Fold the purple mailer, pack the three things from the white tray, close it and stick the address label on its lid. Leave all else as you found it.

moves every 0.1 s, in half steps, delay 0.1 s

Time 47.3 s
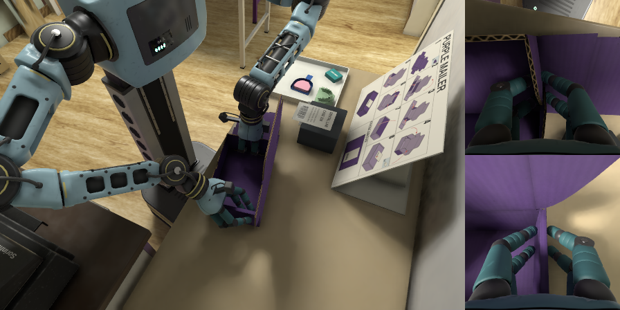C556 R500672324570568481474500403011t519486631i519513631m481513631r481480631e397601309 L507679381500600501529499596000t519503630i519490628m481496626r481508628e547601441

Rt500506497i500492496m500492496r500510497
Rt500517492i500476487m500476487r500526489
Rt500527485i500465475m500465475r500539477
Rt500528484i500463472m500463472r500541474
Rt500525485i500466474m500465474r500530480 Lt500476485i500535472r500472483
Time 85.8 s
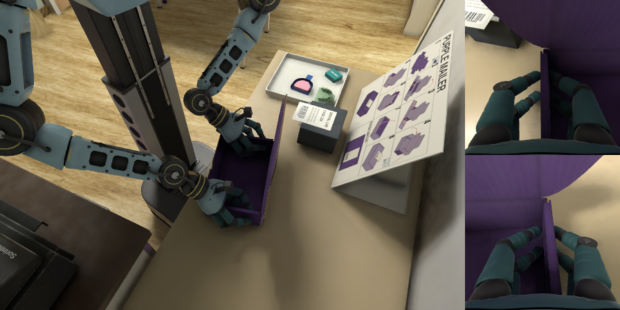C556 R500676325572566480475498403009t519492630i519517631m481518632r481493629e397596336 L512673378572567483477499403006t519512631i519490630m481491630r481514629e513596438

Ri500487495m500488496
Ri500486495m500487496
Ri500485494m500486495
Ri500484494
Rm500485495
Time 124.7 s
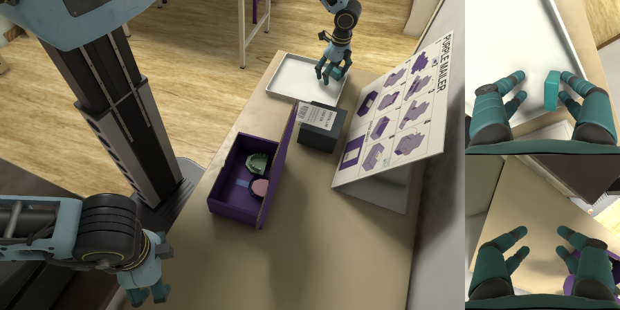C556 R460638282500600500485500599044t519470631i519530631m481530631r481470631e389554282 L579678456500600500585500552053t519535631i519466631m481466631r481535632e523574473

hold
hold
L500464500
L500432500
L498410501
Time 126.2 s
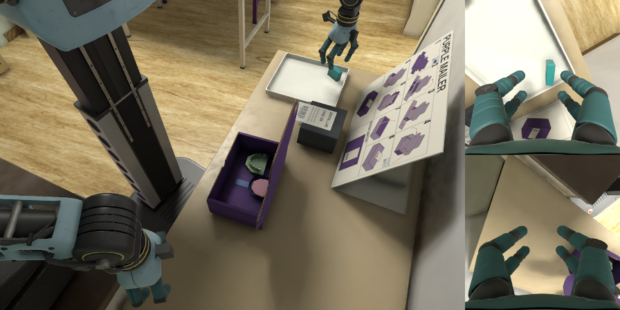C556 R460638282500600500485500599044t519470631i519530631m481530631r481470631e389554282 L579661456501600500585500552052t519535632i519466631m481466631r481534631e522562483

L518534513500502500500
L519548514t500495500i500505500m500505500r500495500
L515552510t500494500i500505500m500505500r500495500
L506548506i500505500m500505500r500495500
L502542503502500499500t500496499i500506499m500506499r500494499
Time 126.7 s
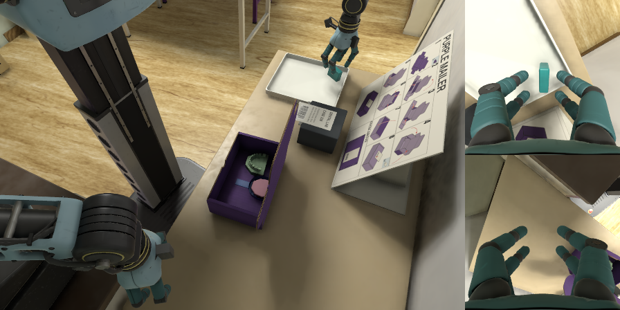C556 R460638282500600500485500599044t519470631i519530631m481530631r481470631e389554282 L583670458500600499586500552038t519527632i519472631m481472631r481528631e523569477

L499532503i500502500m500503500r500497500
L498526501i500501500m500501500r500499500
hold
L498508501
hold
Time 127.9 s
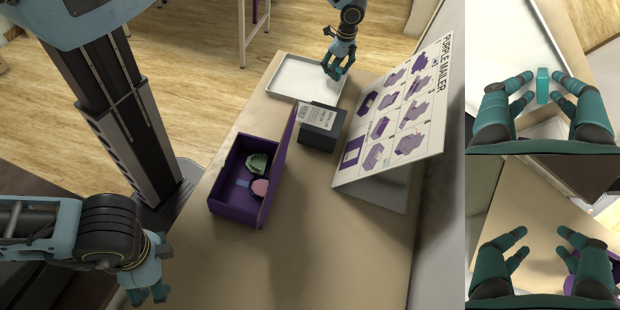C556 R460638282500600500485500599044t519470631i519530631m481530631r481470631e389554282 L583675458500600500586500552025t519521631i519480631m481480631r481520631e523573473

Lt500496500i500505500m500505500
Lt500496500i500505500m500505500r500495500
Lt500496500i500505500m500505500r500495500
Lt499500500i500502499m500502499r500499499
Lt500497499i500508497m500507497r500493497
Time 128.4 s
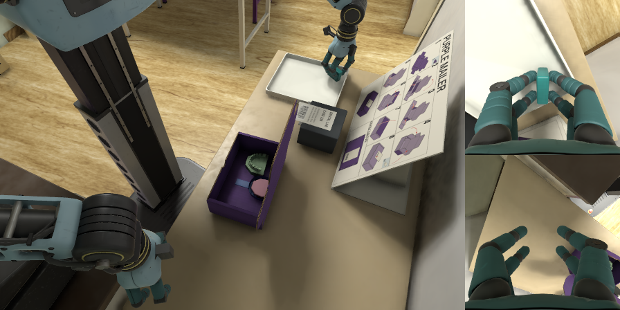C556 R460638282500600500485500599044t519470631i519530631m481530631r481470631e389554282 L583675458500600500586500552015t519516631i519485632m481485632r481516632e523573473

Lt500493497i500514494m500513494r500487494
Lt500490496i500516493m500516493r500484493
Li500514494
hold
Li500514494r500485494
hold
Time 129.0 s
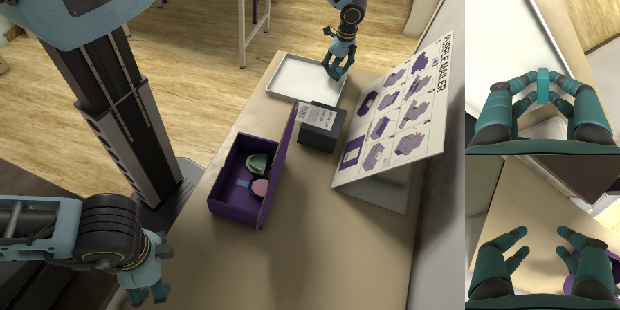C556 R460638282500600500485500599044t519470631i519530631m481530631r481470631e389554282 L583675458500600500586500552013t519515630i519486631m481486630r481515630e523573473

hold
L498472501
L494444497
L469422476500506500500e496434559
L436416451500514500500
L401426425500522500500
L379442405498526501500
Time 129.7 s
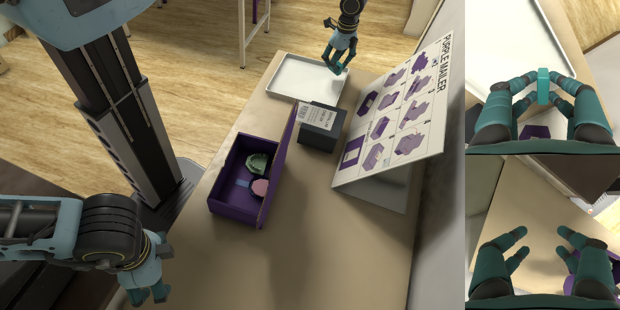C556 R460638282500600500485500599044t519470631i519530631m481530631r481470631e389554282 L578663454501600501588499548013t519515630i519486631m481486630r481515630e522562484

L366454391499530503500
L364460383499530503500
L367466380499532503500
L369468376498532501500
L372472372498532501500
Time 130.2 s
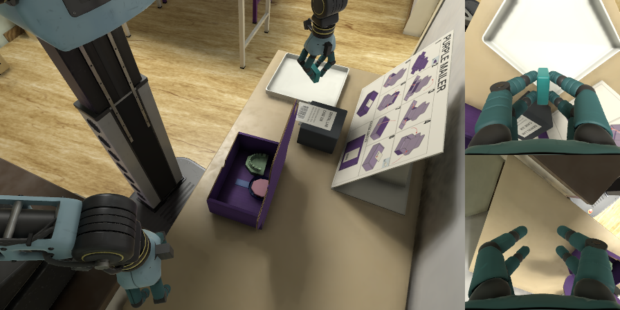C556 R460638282500600500485500599044t519470631i519530631m481530631r481470631e389554282 L552655432501600501596499529013t519515630i519486631m481486630r481515630e520558487

L376474368498532501500
L381478365498532501500e527554433
L386480360498532501500
L392484359498532501500
L396488354498532501500
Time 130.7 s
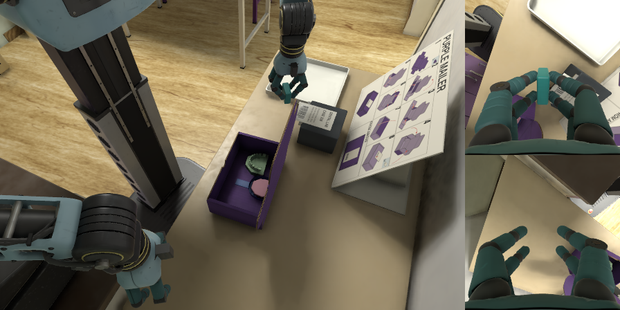C556 R460638282500600500485500599044t519470631i519530631m481530631r481470631e389554282 L528650404501600500600499507013t519515630i519486631m481486630r481515630e525569474

L403492350498530501500
L408496347500530500500
L415500343500530500500
L420504341500530500500
L426508338498530501500
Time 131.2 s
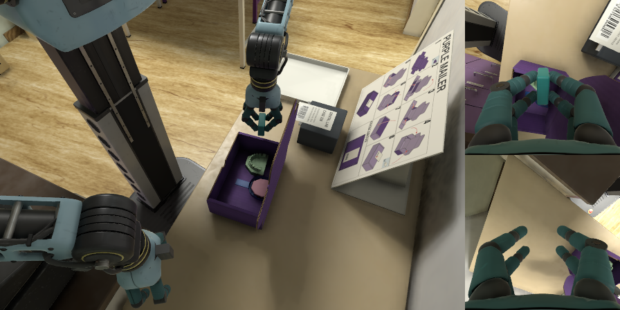C556 R460638282500600500485500599044t519470631i519530631m481530631r481470631e389554282 L510650374500600501599500486013t519515630i519486631m481486630r481515630e525582444

L432510336498530501500
L438512340497528499500
L445512352497526499500
L460508392497518499500
L475504434
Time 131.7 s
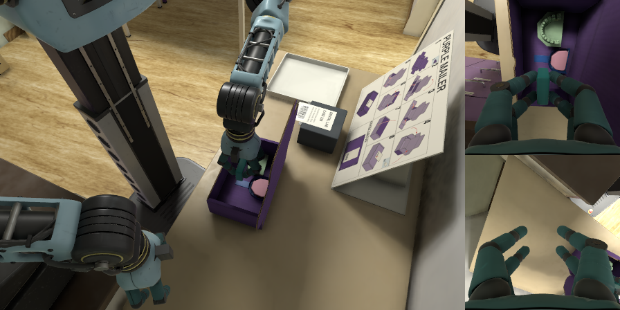C556 R459638282500600500485500599044t519470631i519530631m481530631r481470631e389554282 L497652341500600501594500467013t519515630i519486631m481486630r481515630e514584412

L491502471
L498500492496502500500
hold
hold
hold
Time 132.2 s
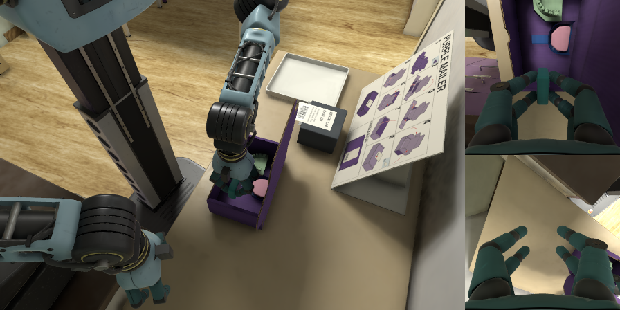C556 R460638282500600500485500599044t519470631i519530631m481530631r481470631e389554282 L495653335500600500593500464013t519515630i519486631m481486630r481515630e512584409

hold
hold
hold
L501500506
hold
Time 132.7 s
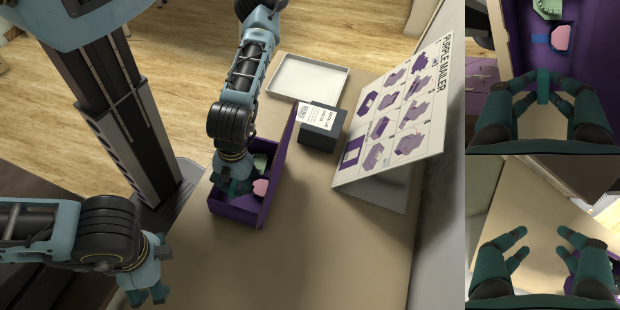C556 R459638282500600500485500599044t519470631i519530631m481530631r481470631e389554282 L495653335500600499593500464013t519515630i519486631m481486630r481515630e512584409

hold
hold
L503532501
L506566499
L506588499
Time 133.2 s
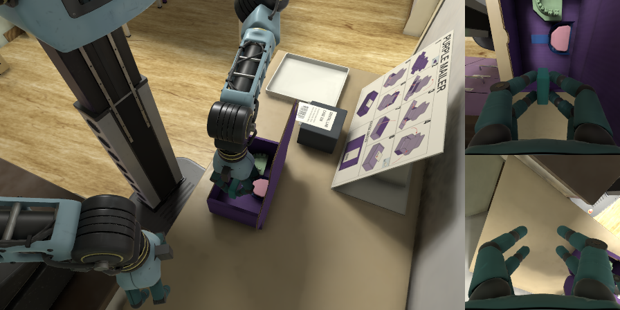C556 R459638282500600500485500599044t519470631i519530631m481530631r481470631e389554282 L496655335500600500593500464013t519515630i519486631m481486630r481515630e510585409

L504590500
L503586501
L499578503
L500554504
L500530504499500498500
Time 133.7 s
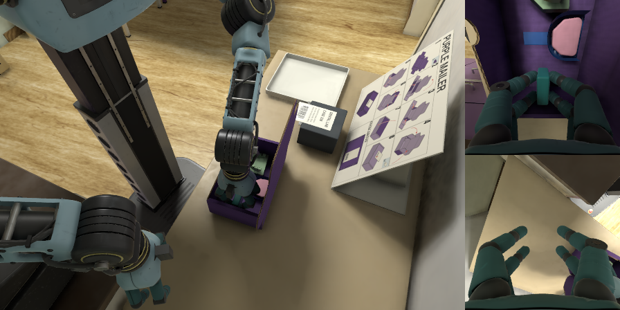C556 R459638282500600500485500599044t519470631i519530631m481530631r481470631e389554282 L497673335500600500593500464013t519515630i519486631m481486630r481515630e502588405

hold
hold
hold
Li499514494m499514494r499485494
R511494512500492500500 Lt500495498i499507497m499507497r499492497
R532486528500476500500 Lt500501500i500501500m500501500r500501500
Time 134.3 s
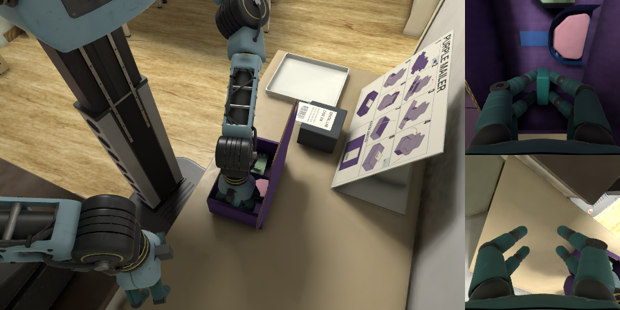C556 R459638282500600500485500599044t519470631i519530631m481530631r481470631e389554282 L497675335501600500593499464013t519515630i519486631m481486630r481515630e501589405

R550478545500464500500 Lt500502500i500498500m500498500r500502500
R562474555500456500500 Lt500504500i500496500m500496500r500504500
R564472558501454502500 L497474504t500507500i500491500m500492500r500507500
R565470560501452502500 L496432505i500491500m500492500e537482514
R565468560500452500500 L498396522i500494500e563476536
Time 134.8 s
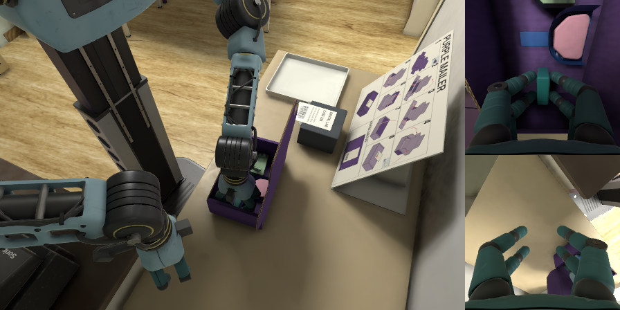C556 R470634291499600500460500592044t519470631i519530631m481530631r481470631e400555281 L497674335501600500593499464025t519521630i519480631m481480631r481520631e504588406

R565468560500452500500 L508382551e582474562
R565468560500454500500 L521388591501500502500
R567470559502452499500 L536402626
R569474558502452499500 L549414649
R571478557502450499500e581494519 L554422660
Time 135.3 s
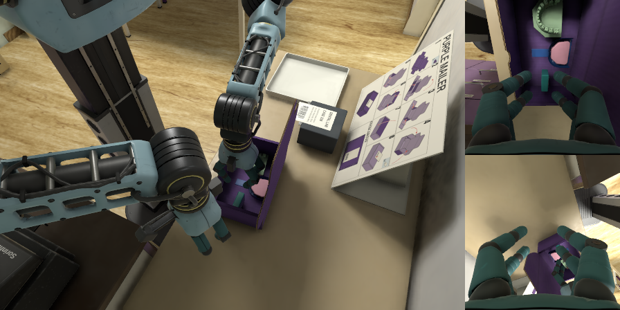C556 R483628302499600500432499574044t519470631i519530631m481530631r481470631e414555283 L500652349500600499593499464031t519524630i519476631m481476631r481524631e521583426

R571486557501450502500 L562424660504502503500
R573492553500450500500 L570422655
R573498544500454500500 L585416629504502503500
R572502531502462499500 L603408587
R563504515502474499500 L611418539
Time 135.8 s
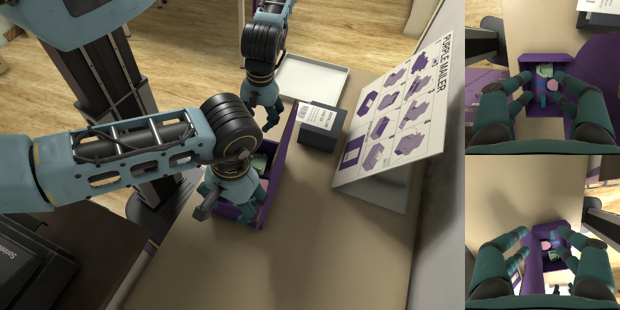C556 R498626312498600501412498547044t519470631i519530631m481530631r481470631e430555288 L514637378499600499593500463032t519524630i519476631m481476631r481524631e530572455

R553506500 L611442498
R539506492 L591470479503502501500
R529504491499498498500 L563486477
R517502493 L534492483
R508500498
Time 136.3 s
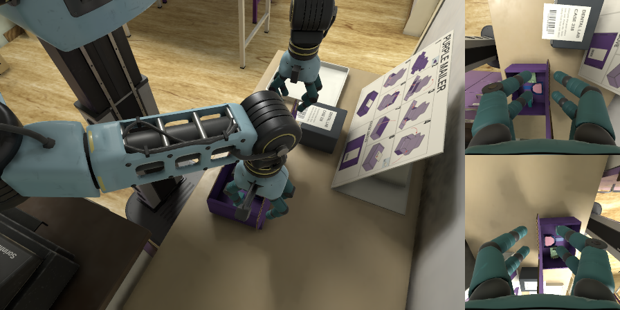C556 R508627312497600501408497539044t519470631i519530631m481530631r481470631e437556293 L533628378498600501593502463032t519524630i519476631m481476631r481524631e532567454

hold
hold
L498500501
hold
hold
hold
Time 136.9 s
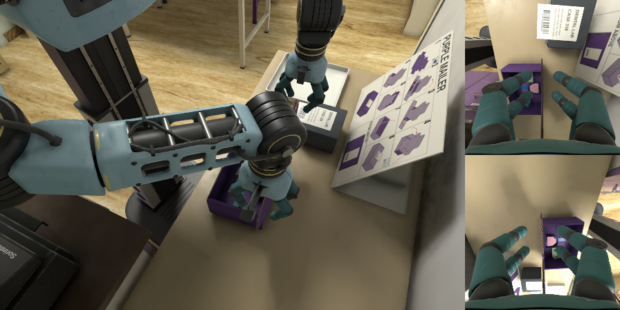C556 R509627312498600501408498539044t519470631i519530631m481530631r481470631e437556293 L535628377499600501593501462032t519524630i519476631m481476631r481524631e533567454

L496498500
hold
hold
L497500499
L497500499
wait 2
R498522501501500502500t500504500i500495500m500495500r500504500 L498522501501496502500t500496500i500505500m500504500r500496500
R498544501 L501544502502492503500
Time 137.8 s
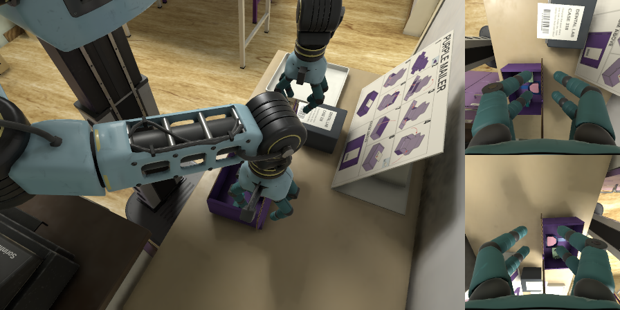C556 R509628312498600501408498539043t519470631i519530631m481530631r481470631e438557293 L534628377499600501593501463031t519524630i519476631m481476631r481524631e532568453

R498560501t500504500i500495500m500495500r500504500 L501558502m500504500
R497560499t500504500i500495500m500495500r500504500 L501558502t500497500i500505500m500504500r500496500
R497546502500498500500t500504500i500495500m500495500r500504500 L498546501t500497500i500504500m500504500r500496500
R495530503t500504500i500495500m500495500r500504500 L496532500t500497500i500504500m500504500
R495514503500500500500t500504500i500495500m500495500r500504500 Lt500497500i500504500m500504500r500496500
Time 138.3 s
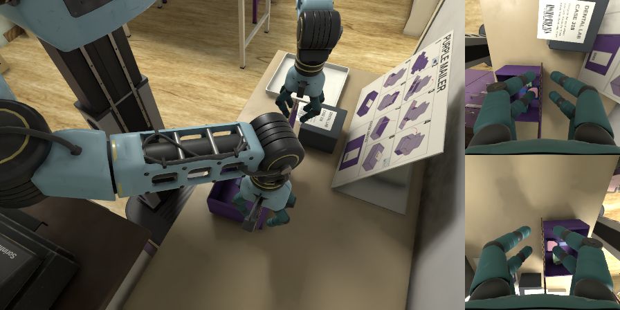C556 R509638312497600501408496538029t519476631i519522631m481523631r481476631e439562296 L535638377497600502594504466019t519518630i519483631m481482631r481518631e531571452

R496506500t500504500i500495500m500495500r500504500 L497506502t500497500i500504500m500504500r500496500
Rt500504500i500495500m500495500r500504500 Lt500497500i500504500m500504500
Rt500504500i500495500m500495500r500504500 Lt500497500i500504500m500504500r500496500
Rt500504500i500495500m500495500r500504500 Lt500497500i500504500m500504500r500496500
R498498501500502500500t500504500i500495500m500495500r500504500 L496498500500496500500t500497500i500504500m500504500
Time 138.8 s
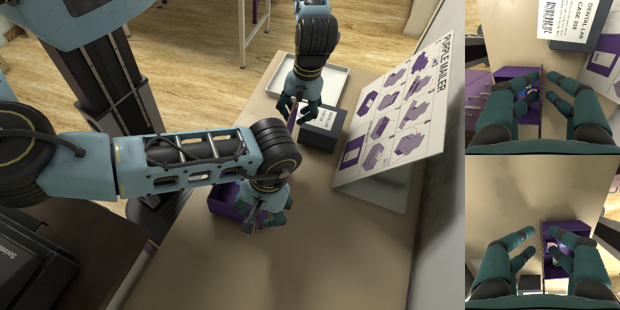C556 R509640312497600501408496538016t519482631i519515631m481516631r481482631e439562296 L535640377497600501594503466009t519514630i519489631m481487631r481513631e531572452

R493498504500514500500t500504500i500495500m500495500r500499500 L492498502500484500500t500502500i500505500m500504500r500496500
R488498507499532498500t500504500i500495500m500495500 L486498503499468498500i500505500m500504500r500496500
R479498512497564499500t500504500i500495500m500495500e488498491 L477498504501436497500i500505500m500504500
R472498520497594499500t500504500i500495500m500495500 L465498503503406496500i500503500m500499500r500496500
R469498531497618499500t500499500i500495500m500495500 L458498498503382496500t500498499i500504498m500504498r500496498
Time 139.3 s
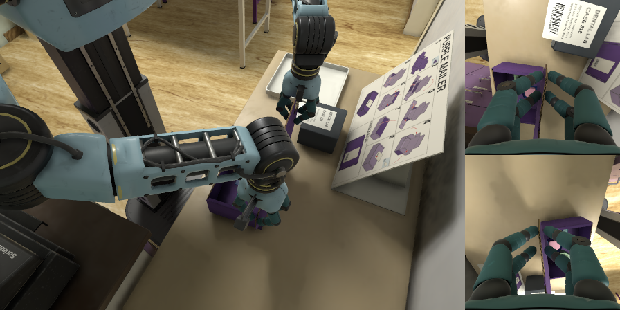C556 R507639313497600501418497558004t519487631i519508631m481510631r481482631e437562294 L532639378498600501599502488004t519516631i519495631m481491631r481508631e530573453

R469500538497634499500t500503499i500496498m500494498r500505499 L452500492501368497500t500491497i500511494m500513494r500489494
R477500545497642499500t500510496i500489494m500486493r500514496 L454500482501360497500t500485494i500518489m500522489r500483490e486528483
R485500547497644499500t500518492i500483489m500481488r500521491 L458500473500358496500t500485494i500516490m500522488r500482490
R494502547499636498500i500484490m500482489r500518491e506516510 L464500468501364497500r500482490
R498502542497622495500m500485492r500513494 L469502469497376495500
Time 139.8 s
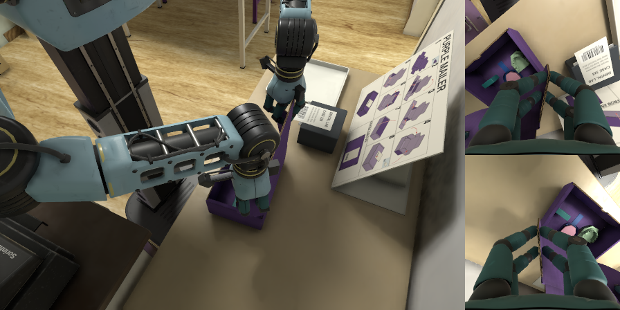C556 R503640321499600500497500600000t519489630i519502629m481504629r481490628e434565294 L524640375500600501570500571000t519514630i519500628m481493630r481506630e527579450

R490506535496590481500m500486492 L468508483491410484500
R475514530491556468500r500513494 L461514496483446470500r500481490
R459524525484526451500m500487493 L453524510479474454500
R449534524480510440500 L448534518475490443500
R446542523477502435500 L447542520472496438500
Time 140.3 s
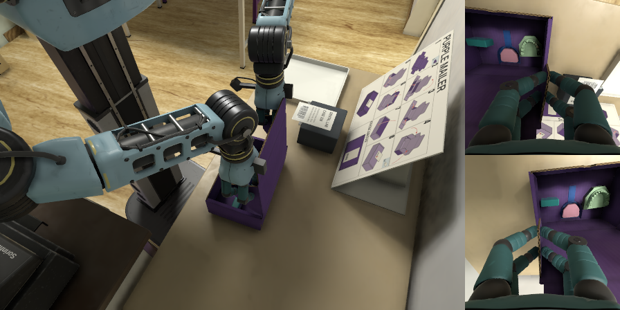C556 R499642327517598492545500589000t519489630i519502628m481504629r481490628e426569291 L517642373518598495527500596000t519514630i519500628m481493630r481506630e523584451

R450546521477500435500 L451546518472500438500
R458544519480496443500 L459546516477504442500
R467540514478492453500 L468540516483508450500
R474530507478484469500 L478530514495516462500
R483520503479478482500 L488520516505522472500
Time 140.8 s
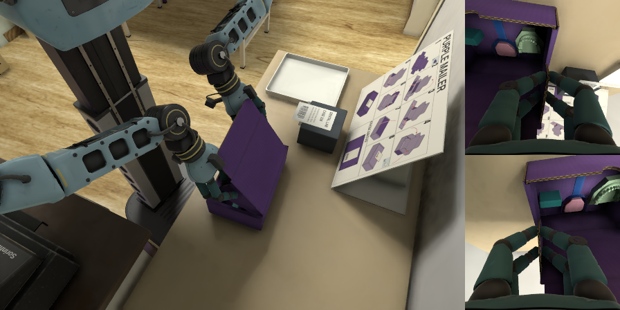C556 R492650329553582478543496590000t519489630i519502628m481504629r481490628e412577291 L510650376554582480529504596000t519512629i519498629m481493630r481507630e516592453

R488512500482482492500 L493512513508520482500
R493506499489488497500
Lt500492497m500518490r500480489
R497502499 Li500519489
hold
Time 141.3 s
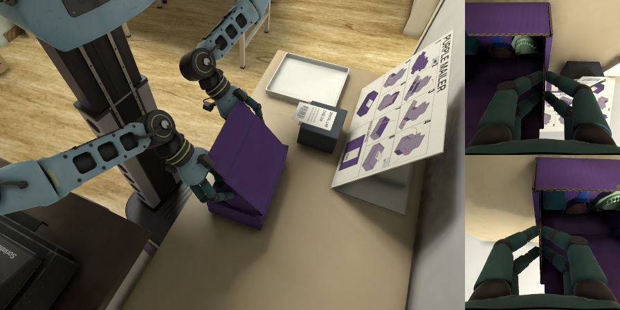C556 R490652329560577477534502594000t519490630i519504629m481504629r481490628e411577291 L509651377560576477538499593000t519509629i519496630m481494630r481508631e515592452

hold
Rt500506497i500491495m500493496r500507497 Lr500479488
Rt500499500i500499500m500499500r500499500
Rt500498500i500502500m500502500r500498500
Rt500496500i500504500m500504500r500496500
Rt500494500i500510500m500510500r500493501 Li500520489
Rt500495501i500512501m500512501r500493502
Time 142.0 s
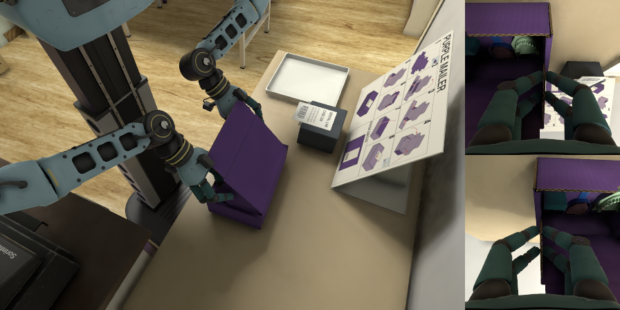C556 R490652329560577477534502594007t519486630i519509629m481509630r481486629e410577291 L509652377560576477538498593000t519510629i519496629m481495630r481508631e515592452

Ri500511501r500497502 Lm500517490
Rt500498501i500506502m500505501r500499502
Ri500502501r500500501
hold
R499496503
R497494504
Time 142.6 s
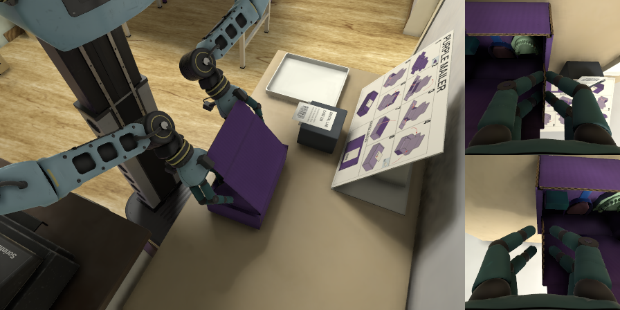C556 R490652329560577477534502594020t519482631i519518631m481518631r481483631e410577291 L509652377560576477538498593000t519510629i519496629m481495630r481508631e515592453

R488484507
R472470511e490486490
R459460516501500502500
R449454519502500508500
R449462510504500516500
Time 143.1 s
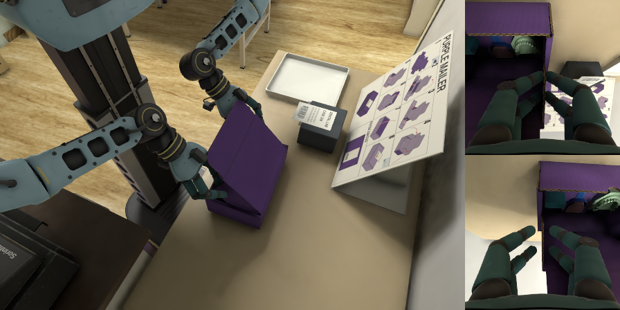C556 R484646331559577477534502594020t519482631i519518631m481518631r481483631e408575289 L509652377560576477538498593000t519510629i519496629m481495630r481508631e515592453

R452478488509500525500
R454492455513500532500
R454502418515500540500
R467488404510486543500 Lt499493497i500520488m500517491
R491456414500460541500
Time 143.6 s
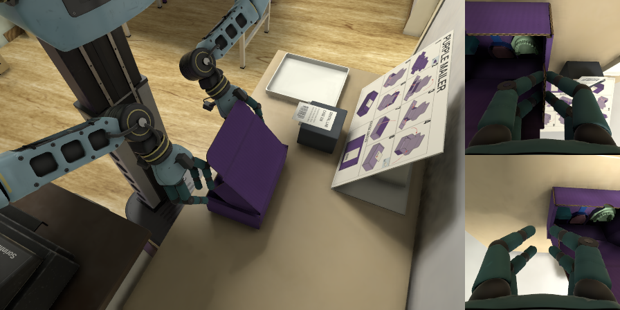C556 R475644321541590484531503595020t519482631i519518631m481518631r481483631e400565284 L509652377560576477538498593000t519510629i519496629m481495630r481508631e515592453

R515426432494434538500
R529410445488418536500
R538406461485410536500
R546408479486406533500
R557418512487406530500e583450502
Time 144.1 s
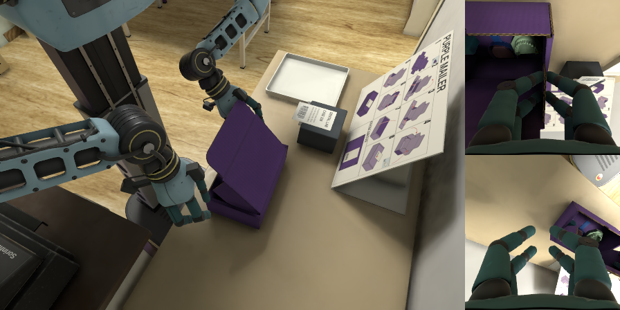C556 R479629310522597493478512597020t519482631i519518631m481518631r481483631e403551280 L509652377560576477538498593000t518510629i519496629m481495630r481508631e515592453

R569430551490404526500e612456513
R581440588489404522500
R588450613493402520500
R573462631497410520500 Lt500493497m500516491r500478487
R540482647503426521500
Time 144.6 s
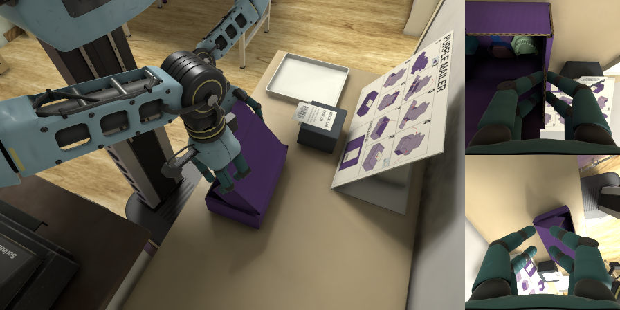C556 R494617326508600497421508561020t519482631i519518631m481518631r481483631e428544286 L509652377560576477538498593000t518510629i519496629m481495630r481508630e515592453

R503500654505446522500
R471518653508464523500e587518562
R455526633509478520500e561522548
R447528598508488514500e536522532
R454522562505494509500e520514519
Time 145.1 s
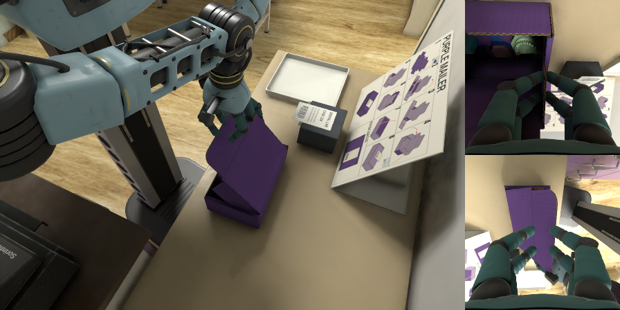C556 R491620354494600502408493538020t519482631i519518631m481518631r481483631e445547297 L509652377560576477538498593000t519510629i519497629m481495630r481508630e515592453

R469514531e506510506
R484506513
hold
hold
hold
R497496504500502500500t500505500i500495500m500495500r500504500 Lt500497498i500511494m500508496r500488494
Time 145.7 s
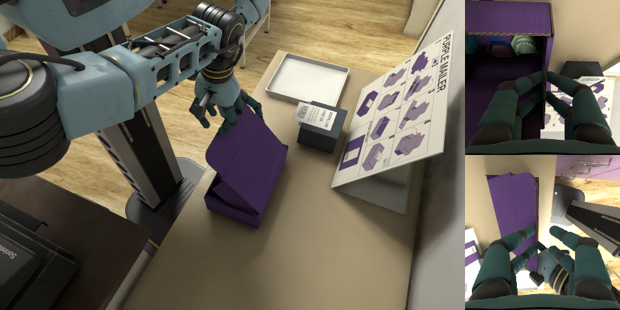C556 R487621358492600503407491537020t519482631i519518631m481518631r481483631e446549298 L509652377560576477538498592000t519510629i519497629m481495630r481508630e515592453

R497494506500506500500 Lt500501500i500501500m500501500r500501500
Rt500505500r500505500 Lt500502500i500498500m500498500r500502500
R499498503t500505500i500495500m500495500r500505500 L499500503t500504500i500496500m500496500r500504500
R503502501t500505500i500495500m500495500r500505500 L497498504t500511501i500485501m500485500r500511500
R503504498t500505500i500495500m500495500r500505500 L493492504t500514501i500478501m500480500r500516500
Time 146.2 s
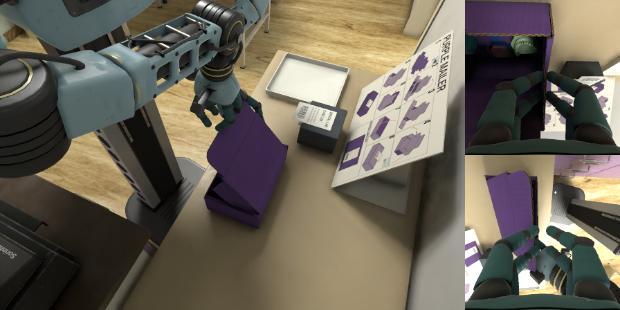C556 R487621359492600504408491539006t519490631i519512631m481511631r481489631e446549298 L509652377560576477538498592008t519516630i519492629m481490630r481514631e515592453

R503506498t500505500i500495500m500495500r500505500 L480478509t500510501i500482501m500484500r500515500e505496497
R503506498t500505500i500495500m500495500r500505500 L466464512501500502500i500490501m500491500r500508500
R503506498i500495500m500495500r500504500 L452456517503500505500r500502500
R503506498499500498500t499505498i500492497m500492497r500507497 L451456523504500511500
R498508501496500493500t499508496i500489495m500490495r500511495 L465468536509500520500
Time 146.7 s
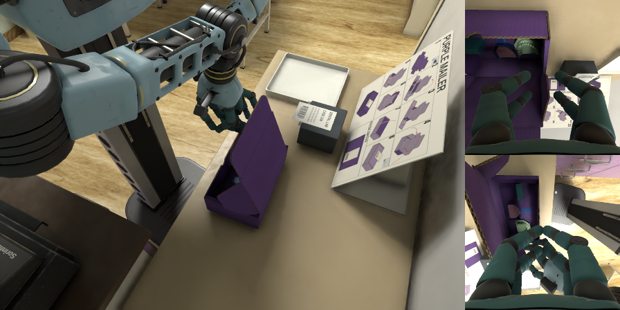C556 R488622358492600503408491539000t519494632i519507632m481506632r481493631e446549299 L502645380558578478539498592035t519526631i519474631m481474631r481526631e516592453

R495508503494500485500t500505498i500494497m500494497r500506497 L485484552513500527500
R490508506492500482500m500495498 L514498579517500534500
R487508505491500480500t500503499r500505498 L538502598519504538500
R485508506491500480500m500495498 L562496596524526528500
R485508506490500478500t500503498 L579486577528554514500
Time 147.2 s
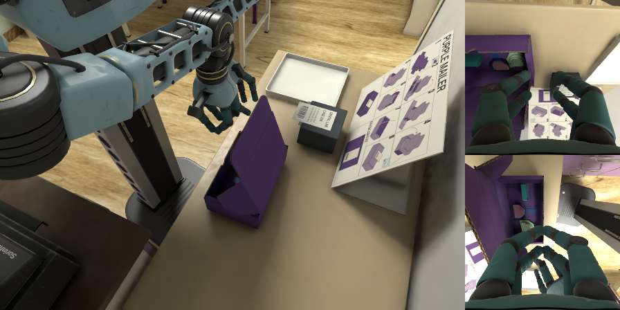C556 R487624359503600498408503539000t519495631i519507631m481506631r481494631e446549298 L505644395539591486543496590035t519526631i519474631m481474631r481526631e520581469

R485510506492500477500i500495498m500495498 L592482550531574503500
R486510503492500477500r500505498 L596484524533584498500
R486510503493500479500 L599496489533588493500
R484510504491500480500m500496498 L601512455531590490500
R485510506490500478500 L603524427530592488500
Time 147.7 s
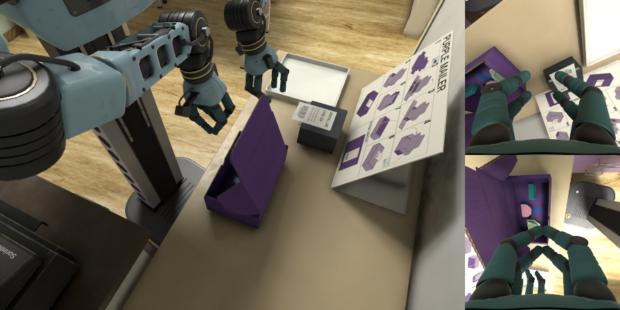C556 R485626360518598492410520539000t519495631i519507631m481506631r481494631e445549298 L524643399532594487584479551035t519526631i519474631m481474631r481526631e525567476

R487510505490500478500t500503499r500504498 L604530408530592488500e536508413
R487510505490500478500i500496498 L598536393529590486500e536512393
R487512505491500480500 L587540381529586486500
R484512504491500480500 L553544370525572491500
R485512506493500479500t500502499m500496498e512506514 L518546360520558496500
